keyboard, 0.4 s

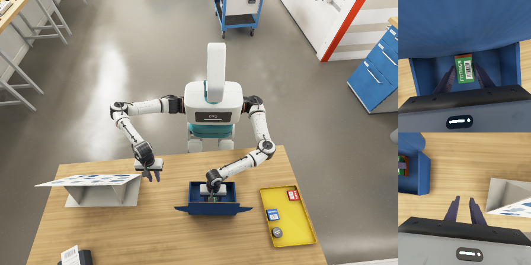R -263 1000 353, 0 99 -17, -100 0 3, 30. L 46 1118 251, 0 97 -24, -100 0 2, 58. Base. Camera 1960, -2 84 54, 100 2 0

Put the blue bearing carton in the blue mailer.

L> d38 r71 w9 q10 j1
